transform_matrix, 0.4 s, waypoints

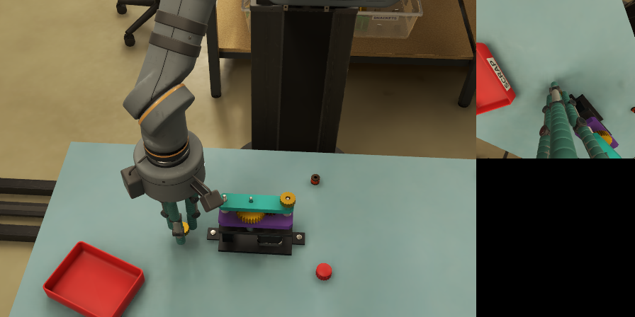R 609 -203 31, -1 0 -100, -100 -4 1, 23. Base. Camera 1155 -46 857, -65 -7 -76, -8 100 -2
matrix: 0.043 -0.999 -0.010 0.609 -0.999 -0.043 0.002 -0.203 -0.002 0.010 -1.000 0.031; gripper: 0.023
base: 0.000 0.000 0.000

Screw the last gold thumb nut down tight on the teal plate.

matrix: 0.416 -0.909 -0.008 0.607 -0.909 -0.416 0.002 -0.181 -0.005 0.006 -1.000 0.130; gripper: 0.013
